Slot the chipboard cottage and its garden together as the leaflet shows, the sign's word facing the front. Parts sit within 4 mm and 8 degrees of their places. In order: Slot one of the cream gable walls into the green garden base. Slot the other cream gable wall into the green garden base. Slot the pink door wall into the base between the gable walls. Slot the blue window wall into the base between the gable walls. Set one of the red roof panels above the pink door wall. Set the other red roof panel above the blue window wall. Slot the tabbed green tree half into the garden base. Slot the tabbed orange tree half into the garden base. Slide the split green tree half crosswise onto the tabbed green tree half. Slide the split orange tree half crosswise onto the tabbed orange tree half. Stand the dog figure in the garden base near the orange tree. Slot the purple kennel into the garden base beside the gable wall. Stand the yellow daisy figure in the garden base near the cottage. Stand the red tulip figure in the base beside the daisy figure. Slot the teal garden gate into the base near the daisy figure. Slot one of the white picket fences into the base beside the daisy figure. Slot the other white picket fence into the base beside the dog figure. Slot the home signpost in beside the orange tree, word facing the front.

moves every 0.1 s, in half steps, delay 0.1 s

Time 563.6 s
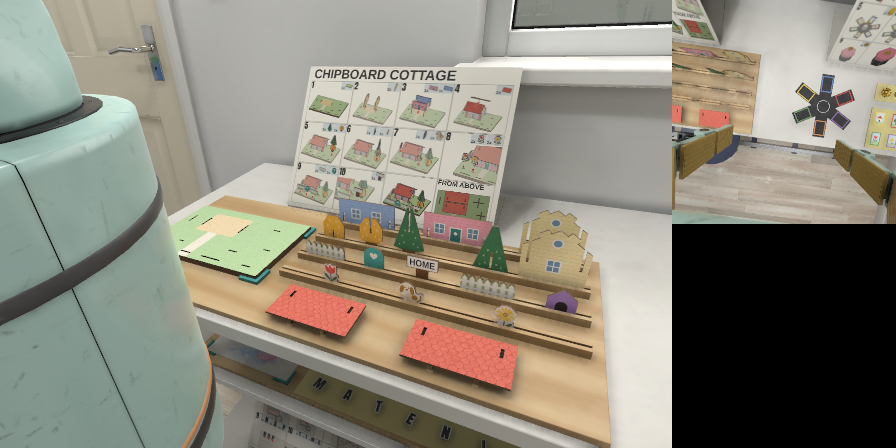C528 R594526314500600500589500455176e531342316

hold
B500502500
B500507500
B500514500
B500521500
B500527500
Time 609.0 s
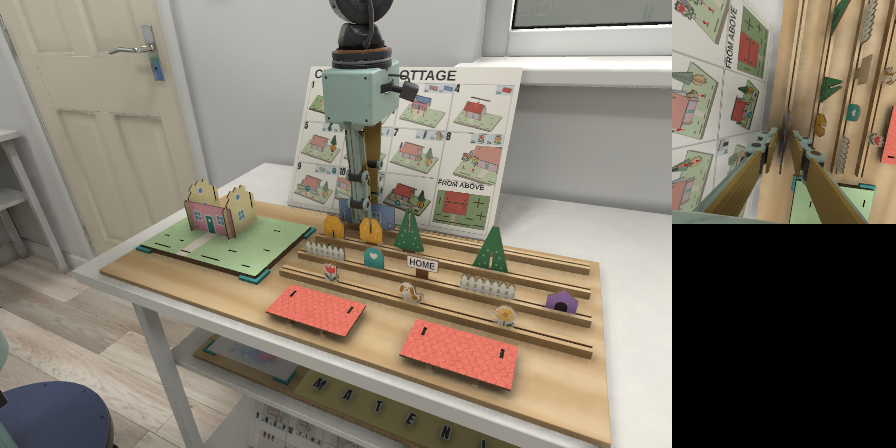C528 R507581415500600500455500411020e425412404

hold
hold
hold
hold
hold
R500488500
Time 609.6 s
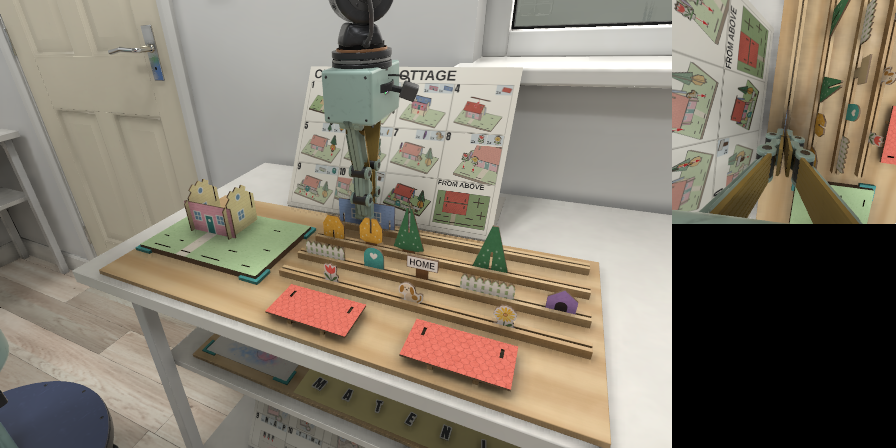C528 R507581415500600500455500411002e425412404

R498472499
R494444499
R483426499
R463416504
R443418511
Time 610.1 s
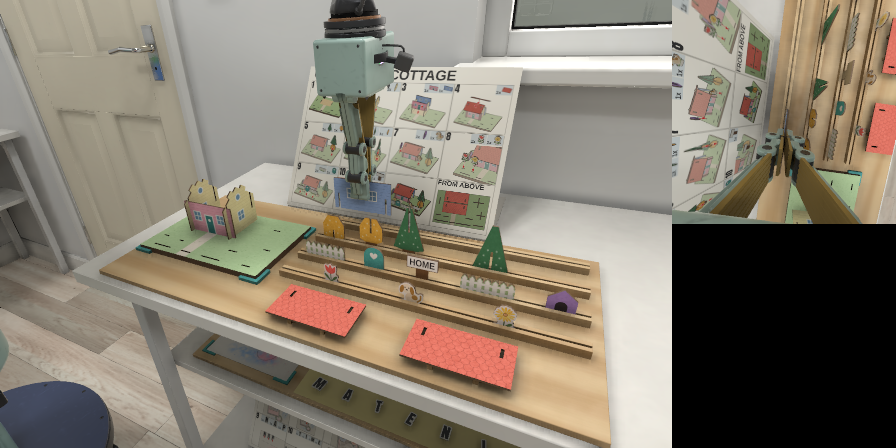C528 R505571415501600500455501411002e419405403

R428426517
R417438521
R410452527
R405458529
R404468531
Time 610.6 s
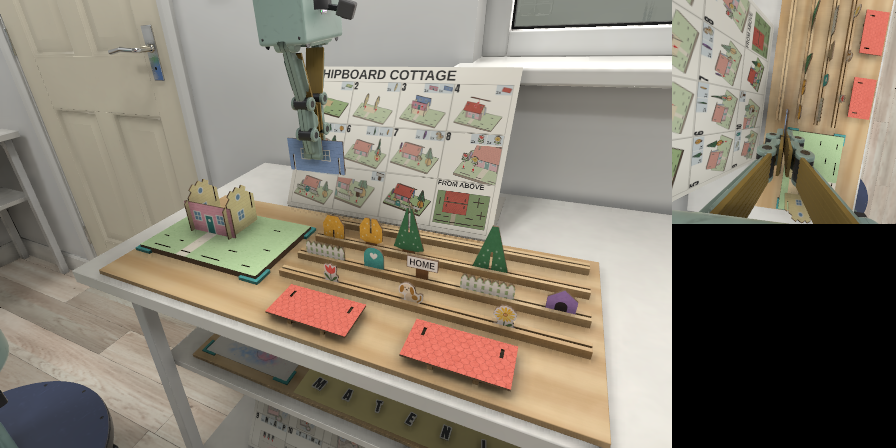C528 R486553419502600500455501411002e399387404

R402476532
R400486531
R398494530
R399512527
R405530523
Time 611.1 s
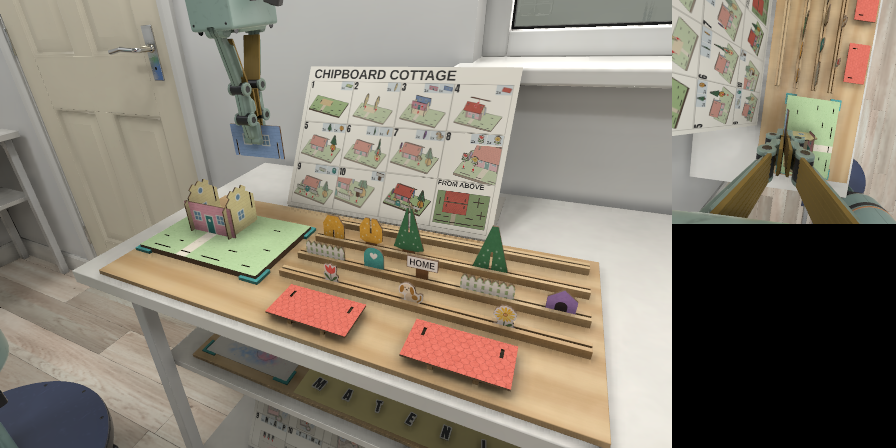C528 R457547428502600500455501411002e381375408

R427550512
R451562503
R477556497
R493536497
R498516499
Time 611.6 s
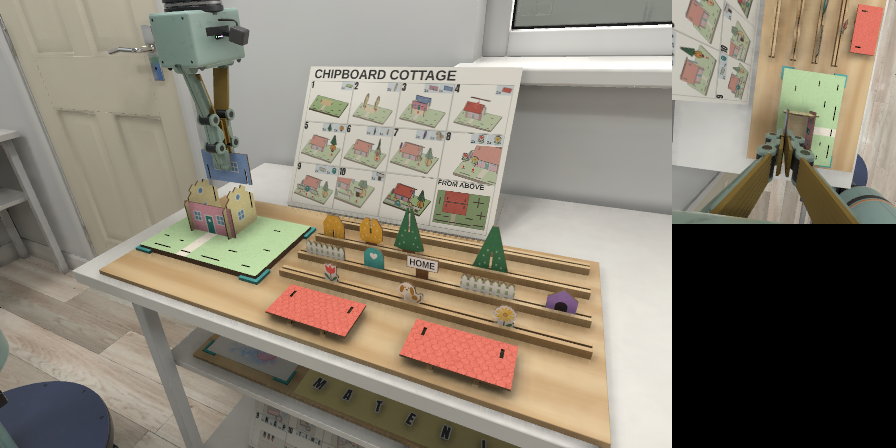C528 R443560430500600500455500411002e381376411

hold
hold
R500500500
hold
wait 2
R499510502508500497500
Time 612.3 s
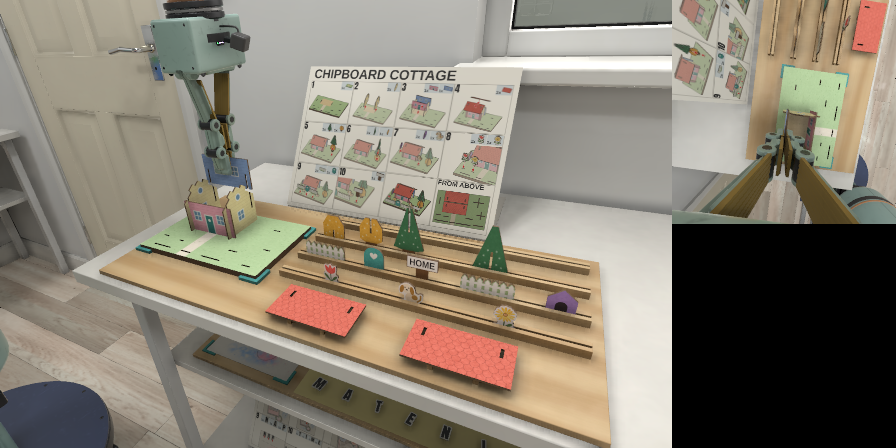C528 R443561430500600500455500411002e383377412

R500520500511500494500
R501528498509500493500
R500530500
R500528500
R500524500
